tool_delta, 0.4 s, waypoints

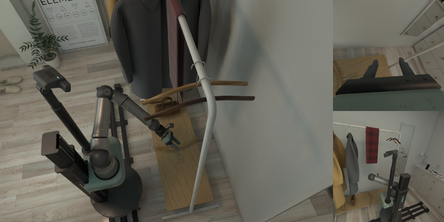R 19 1570 702, 69 60 -40, -6 -51 -86, 60. Base. Camera 2085, -3 85 53, 100 4 0

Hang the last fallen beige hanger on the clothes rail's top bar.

R411386552520494514500 B500500500
